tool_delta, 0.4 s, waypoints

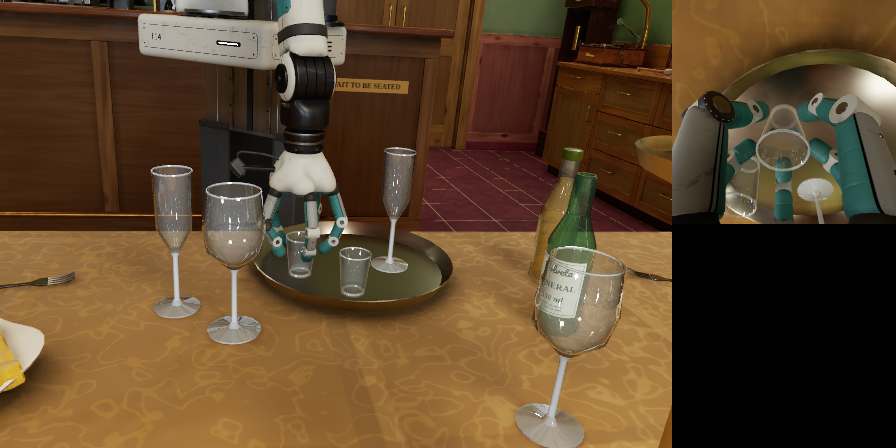R -36 332 816, 1 100 -1, 81 0 58, 54, tips 0 -36 146, 32 -11 146, 19 27 146, -21 28 146, -35 -11 146. Camera 387, 2 34 94, 100 -6 0

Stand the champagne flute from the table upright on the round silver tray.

R499474420500500519530t500485500i515495501m510514500r492512501l486496500
